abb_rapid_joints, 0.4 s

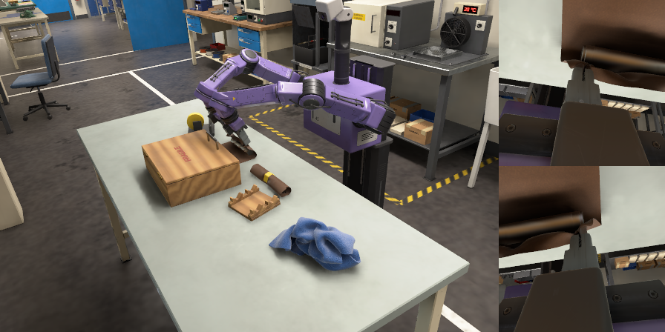R joints 126 30 52 79 3 -127 79, 489 -198 952, -43 -1 -91, 3 -100 0, 1. L joints 122 -13 45 47 29 -124 87, 485 -57 951, -43 -1 -90, 3 -100 -1, 1. Torso joints 623. Base. Camera 1118 1264 1644, -38 -79 -48, -88 47 -8
T_ROB_R: MoveAbsJ [126.3,29.7,51.8,79.0,3.3,-126.8,79.0], vmax, fine, tool0;
T_ROB_R: g_MoveTo 1.5;
T_ROB_L: MoveAbsJ [122.0,-13.5,45.1,47.5,29.1,-123.7,87.1], vmax, fine, tool0;
T_ROB_L: g_MoveTo 1.5;
Set_torso [623.2];
Set_base [0.0,0.0,0.0];

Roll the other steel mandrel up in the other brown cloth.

T_ROB_R: MoveAbsJ [125.3,29.4,52.1,77.9,1.8,-125.8,77.9], vmax, fine, tool0;
T_ROB_R: g_MoveTo 0.1;
T_ROB_L: MoveAbsJ [121.9,-13.6,44.5,47.5,27.0,-121.3,85.1], vmax, fine, tool0;
T_ROB_L: g_MoveTo 0.0;
Set_base [0.1,0.0,0.0];
